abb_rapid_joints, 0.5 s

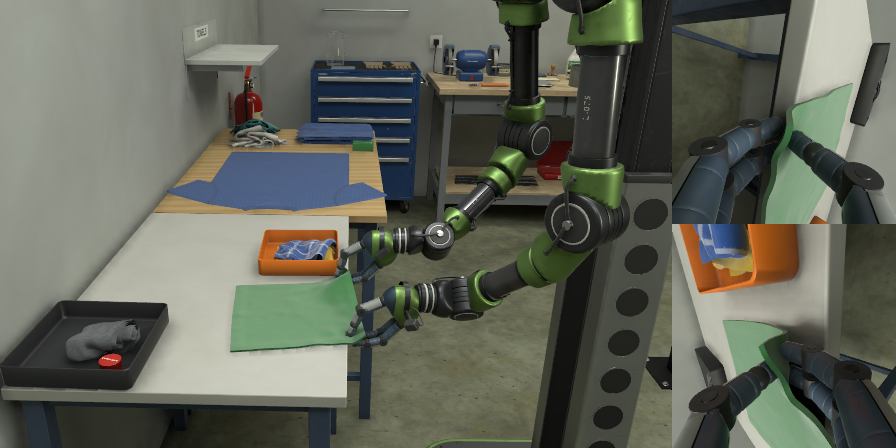R joints -36 -19 78 -124 -46 -45, 448 -111 38, 76 -1 -65, -65 0 -76, 0, tips 0 -7 146, 12 5 147, -12 6 148. L joints -52 -12 61 -115 -71 -43, 420 99 6, 81 10 -57, 57 7 82, 2, tips 0 11 146, 12 -9 147, -12 -6 147. Torso joints 760. Base. Camera 463 1200 686, 0 -93 -37, -100 -1 1
T_ROB_R: MoveAbsJ [-36.3,-19.1,78.3,-124.4,-46.3,-45.3], vmax, fine, tool0;
T_ROB_R: g_MoveTo 0.0;
T_ROB_R: Set_thumb [0.0,-7.0,145.5];
T_ROB_R: Set_index [11.5,5.1,146.9];
T_ROB_R: Set_middle [-11.5,5.6,147.6];
T_ROB_L: MoveAbsJ [-51.9,-12.3,61.4,-115.3,-70.9,-43.2], vmax, fine, tool0;
T_ROB_L: g_MoveTo 1.6;
T_ROB_L: Set_thumb [0.0,10.9,146.2];
T_ROB_L: Set_index [11.5,-9.4,147.1];
T_ROB_L: Set_middle [-11.5,-6.3,147.4];
Set_torso [759.9];
Set_base [0.0,0.0,0.0];

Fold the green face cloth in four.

T_ROB_R: Set_thumb [0.0,15.0,133.2];
T_ROB_R: Set_index [11.5,-11.5,138.3];
T_ROB_R: Set_middle [-11.5,-12.9,138.0];
T_ROB_L: MoveAbsJ [-52.0,-12.4,61.5,-115.1,-71.0,-43.3], vmax, fine, tool0;
T_ROB_L: g_MoveTo 0.0;
T_ROB_L: Set_thumb [0.0,-3.9,139.8];
T_ROB_L: Set_index [11.5,4.4,141.9];
T_ROB_L: Set_middle [-11.5,7.5,141.9];
Set_base [-0.1,0.1,0.0];
